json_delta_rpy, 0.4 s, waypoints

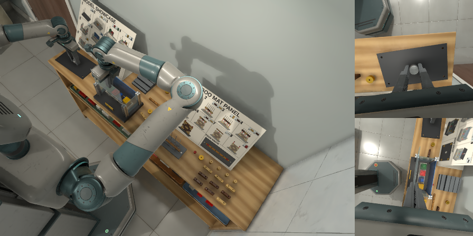R 479 38 250, 2 17 -99, 99 -15 -1, 2. L 607 435 23, -1 0 -100, 9 100 0, 29. Base. Camera 73 -467 1141, 42 15 -89, 50 -86 9

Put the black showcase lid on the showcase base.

{"right": {"position": {"x": -0.1, "y": 0.3, "z": -68.9}, "rotation": {"roll": -0.4, "pitch": -0.2, "yaw": 0.0}, "grip": 0.00}, "left": {"position": {"x": 0.1, "y": 0.1, "z": 0.4}, "grip": 0.19}, "base": {"forward": 0.0, "left": -0.1, "turn_left": 0.0}}
